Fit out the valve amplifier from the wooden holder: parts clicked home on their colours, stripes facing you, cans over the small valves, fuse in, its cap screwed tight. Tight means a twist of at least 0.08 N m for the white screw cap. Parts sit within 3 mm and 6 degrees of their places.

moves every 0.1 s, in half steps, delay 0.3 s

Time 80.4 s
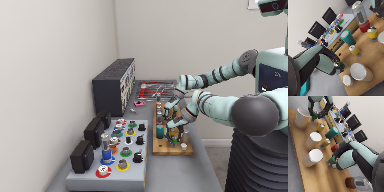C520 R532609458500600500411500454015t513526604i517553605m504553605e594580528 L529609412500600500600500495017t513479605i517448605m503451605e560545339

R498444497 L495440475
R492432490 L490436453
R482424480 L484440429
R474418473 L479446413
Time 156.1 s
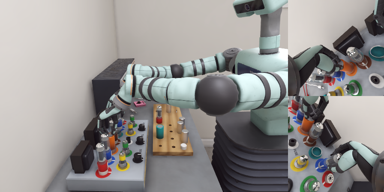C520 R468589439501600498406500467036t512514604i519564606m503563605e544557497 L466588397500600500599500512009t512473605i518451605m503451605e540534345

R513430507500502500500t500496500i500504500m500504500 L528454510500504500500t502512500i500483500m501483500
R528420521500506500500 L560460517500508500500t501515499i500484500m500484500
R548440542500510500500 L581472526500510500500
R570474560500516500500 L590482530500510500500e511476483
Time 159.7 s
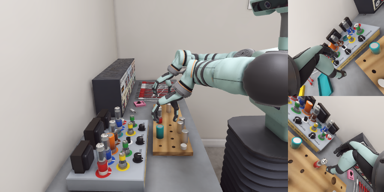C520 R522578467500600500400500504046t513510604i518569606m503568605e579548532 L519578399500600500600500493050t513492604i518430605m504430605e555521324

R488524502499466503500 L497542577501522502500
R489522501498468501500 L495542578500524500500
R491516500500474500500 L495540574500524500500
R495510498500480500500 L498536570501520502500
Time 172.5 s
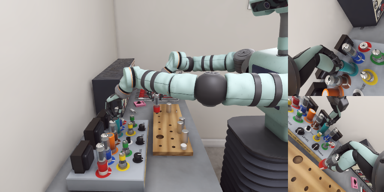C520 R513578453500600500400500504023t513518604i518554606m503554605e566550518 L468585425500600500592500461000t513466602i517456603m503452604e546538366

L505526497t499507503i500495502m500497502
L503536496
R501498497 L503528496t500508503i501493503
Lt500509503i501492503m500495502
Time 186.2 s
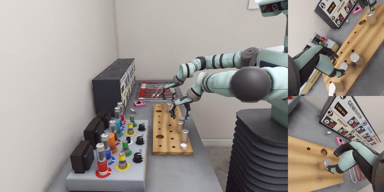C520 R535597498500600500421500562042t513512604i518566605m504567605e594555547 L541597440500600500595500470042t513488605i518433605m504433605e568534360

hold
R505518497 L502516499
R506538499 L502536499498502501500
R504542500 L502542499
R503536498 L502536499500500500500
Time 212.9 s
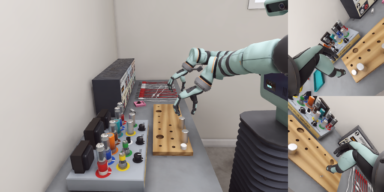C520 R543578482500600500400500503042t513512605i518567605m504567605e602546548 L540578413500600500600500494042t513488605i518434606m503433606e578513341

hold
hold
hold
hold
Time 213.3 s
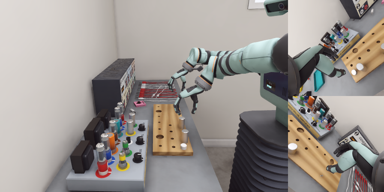C520 R544577483500600499400500503042t513512605i518567605m504567605e602546548 L541577413500600500600500494042t513488605i518434606m503433606e578513341

L507518508500508500500
L508542518500518500500
L509562525500524500500
L508570527500526500500
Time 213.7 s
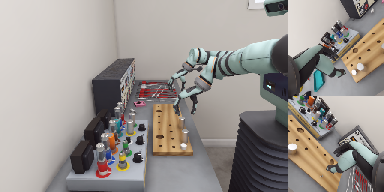C520 R544578483500600499400500503042t513512605i518567605m504567605e602546548 L540578413500600500600500493042t513488605i518434606m503433606e578513341

L508560523500524500500
L507542517503518501500
L505520509
L504504500500502500500
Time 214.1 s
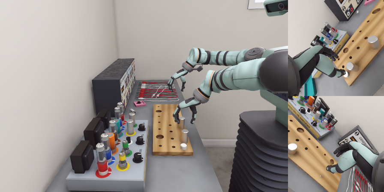C520 R544578483500600499400500503042t513512605i518567605m504567605e602546548 L542592419500600499597499475042t513488605i518434606m503433606e574522343

L503498498
hold
L500500500
L500518500501500502500
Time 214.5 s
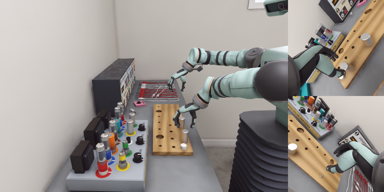C520 R544578483500600499400500503042t513512605i518567605m504567605e602546548 L542597421500600500595500469042t513488605i518434606m503433606e573527343

L502536499
L502540499
L502536499
L502520499
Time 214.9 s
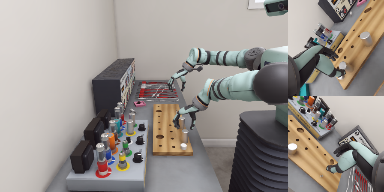C520 R544578483500600499400500503042t513512605i518567605m504567605e602546548 L542600421500600500595500469042t513488605i518434606m503433606e573529344

hold
hold
Lt500496500i500503500m500503500
Lt500494500i500505500m500506500
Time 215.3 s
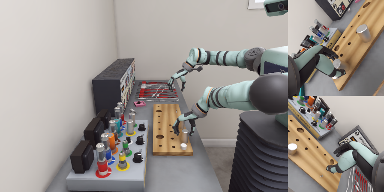C520 R544578483500600499400500503042t513512605i518567605m504567605e602546548 L542607421500600500595500469042t513488605i518434606m503433606e572535344

L502498499i500506500
Lt500495500i500506500m500506500
Lt500495500i500506500m500506500
Lt500495500i500506500m500506500
Lt500495500i500506500m500506500
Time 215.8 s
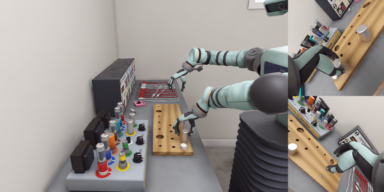C520 R544578483500600499400500503042t513512605i518567605m504567605e602546548 L542607421500600500595500469033t513483605i518438606m503438606e572535344

Lt500500499i500501500m500506500
Lt500495499i500504499m500501499
Lt501489497i500506498m501501498
R503498496500498500500 L502494499
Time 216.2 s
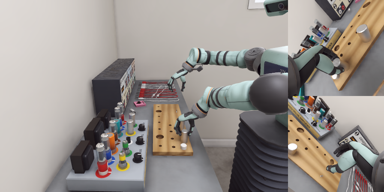C520 R544578483500600499400500503042t513512605i518567605m504567605e602546548 L542607421500600500595500469024t513481605i518443606m503444606e572535344

R503508480500490500500 L502474499i500506498m500502499
R503520460500480500500 L501452497m500503499e504464500
R505530443500472500500 L487432489i499507498
R504534434501466502500 L471418482
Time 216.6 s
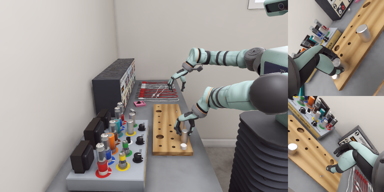C520 R544578483500600499400500502042t513512605i518567605m504567605e602546548 L542607421500600500595500469023t513480604i518444606m504445605e572535344

R504538429501464502500 L460414474
R503538427500464500500 L457416471
R504538429500464500500 L464430476
R506536433498464501500 L475450484
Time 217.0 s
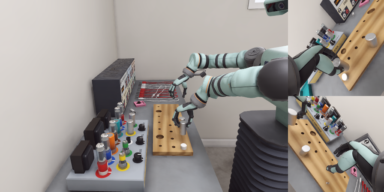C520 R544585471500600500402500482042t513512605i518567605m504567605e598553543 L538593419499600500595501469023t513480604i518444605m503445605e574525342

R504530445498472501500 L486474492
R504520461498480501500 L498490497
R503508480498488501500
hold
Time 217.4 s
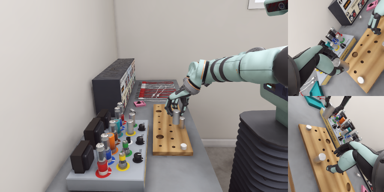C520 R545594456500600500411500455042t513512605i518567605m504567605e593562535 L530579414500600500595500469023t513480604i517444605m503445605e578518338

hold
hold
hold
hold
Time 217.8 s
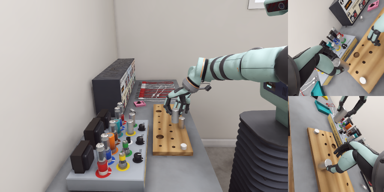C520 R545597450500600500415500447042t513512605i518567605m504567605e592565531 L530578413500600500595500469023t513480604i517444605m503445605e578517337

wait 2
R502518503503500501500 L503496501
R501538506
R502542503
R503536501
R502520499
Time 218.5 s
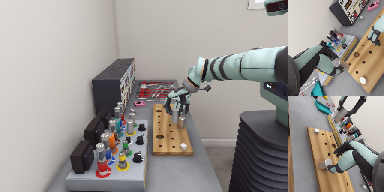C520 R545599451500600500415500447042t513512605i518567605m504567605e592566532 L530578413500600500595500469023t513480604i517444605m503445605e578517337

hold
hold
Rt500504500i500497500m500498500
Rt500507500i500495500m500495500
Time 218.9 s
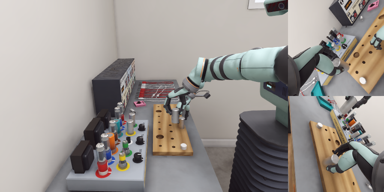C520 R545607451500600501415500447042t513512605i518567605m504567605e594571531 L530578414500600500595500469023t513480604i517444605m503445605e578517337

hold
Rt500505500i500496500m500495500
Rt500505500i500496500m500495500
Ri500496500m500495500
Rt500505500i500496500m500495500
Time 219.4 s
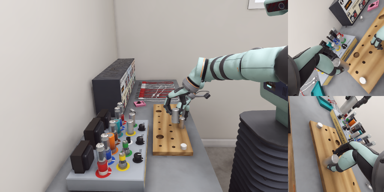C520 R545607451500600501415500447033t513518605i518563605m504563605e594571531 L530578413500600500595500469023t513480604i517444605m503445605e578517337

Rt499500500i500501500m500495500
Rt500504499i500499500m500500499
Rt500508498i500496499m500500499
R503494501t500507498i500497499
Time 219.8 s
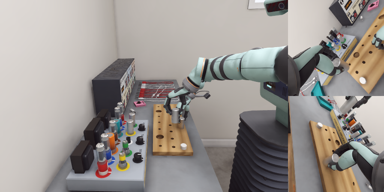C520 R545607451500600501415500447025t513521605i518559605m504558605e594571531 L530578413500600500595500469023t513480604i517444605m503445605e578517337

R503476501i500496500m500498500
R498452501m500497500
R486432508i500496499
R471418518m500497499
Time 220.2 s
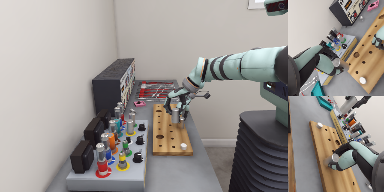C520 R545606451500600501415500447024t513522604i518559605m503559605e594571531 L530578413500600500595500469023t513480604i517444605m503445605e578517337

R459414525t501506499e483452503
R457418526e484458500
R464432522500502500500t501507499
R476450515i499496499
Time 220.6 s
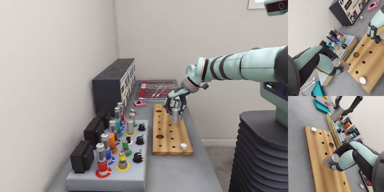C520 R541593454500600501415500447024t513522604i518559605m503558605e591562533 L530578413500600500595500469023t513480604i517444605m503445605e578517337

R489472509t500508498
hold
R502496499i500495499
Rm500497499
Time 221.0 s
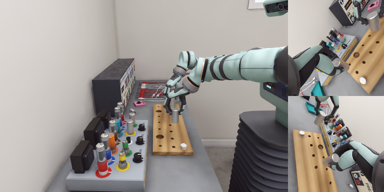C520 R533579458500600500415500447023t513522604i518559605m503558605e588554533 L530578414500600500595500469023t513480604i517444605m503445605e578518337

hold
hold
hold
hold
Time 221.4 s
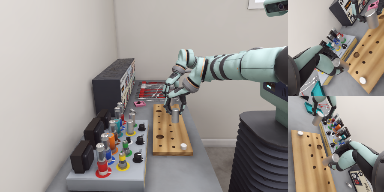C520 R532578459500600500415500447023t513522604i518559605m503558605e588553533 L530578413500600500595500469023t513480604i517444605m503445605e578518337

hold
R502498499 B502503500
B508511500
B516521500
B523532500
B529541500
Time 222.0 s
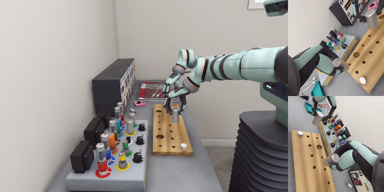C520 R532578458500600500415500447023t513522604i518559605m503558605e588553532 L530577413499600500595500469023t513480604i517444605m503445605e578518337

B533546500
B535548501
B534547501
B531543500
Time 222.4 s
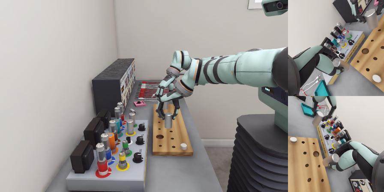C520 R522578446500600500415500447023t513522604i518559605m503558605e577553519 L519578401500600500595500469023t513480604i517444605m503445605e568518324

B526537500
B520528500
B513517500
B505507500
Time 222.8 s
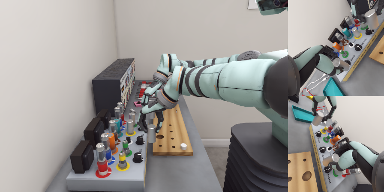C520 R505578425500600501415500447023t513522604i518559605m503558605e562553500 L503578380500600500595500470023t513480604i517444605m503445605e552518304

hold
hold
hold
Lt500491498i500507498
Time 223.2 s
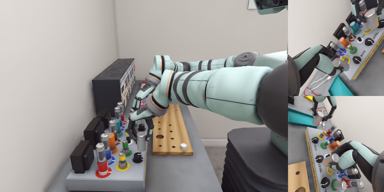C520 R499578416500600501415501447023t513522604i518559605m503558605e555553492 L496578371500600501595500469023t513480604i517444605m503445605e545517296

hold
hold
hold
hold
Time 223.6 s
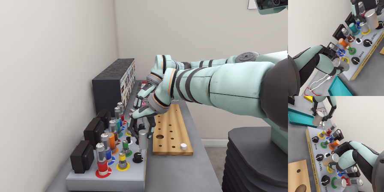C520 R500578418500600500415500447023t513522604i518559605m503558605e555553491 L497577373500600500595500469023t513480604i518444605m503445605e545518296

hold
L472490504
L441486510502502499500
L425488514503504501500
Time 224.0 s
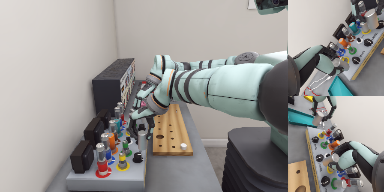C520 R499578417500600500415500447023t513522604i518559605m503558605e555553491 L497578372500600500595500469023t513480604i518444605m503445605e545518296

L424496515
L450516509
L484534504
L500524500
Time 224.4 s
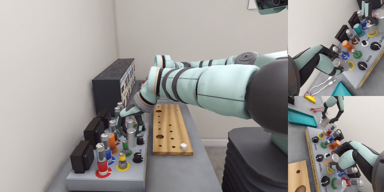C520 R499578417500600500415500447023t513522604i518559605m503558605e555553491 L486576374500600501595500468023t512480604i518444605m503445605e543520301

L503508498
hold
hold
L503510498
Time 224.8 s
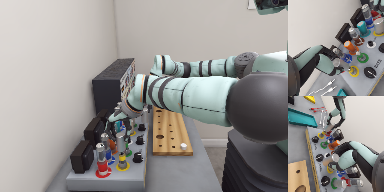C520 R499578417500600500415500447023t513522604i518559605m503558605e555553492 L479581376500600501595501468023t512480604i518444605m503445605e540524304

L502522495502502499500
L503532496
L503538496
L503538498
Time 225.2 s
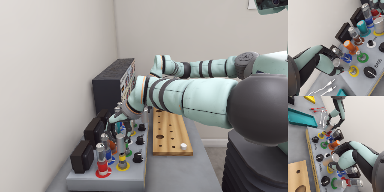C520 R499578417500600500415500447023t513522604i518559605m503558605e555553491 L479583375499600501595501468023t512480604i518444605m503445605e540525304

L503536501
L503528501
L503518501
L502510499
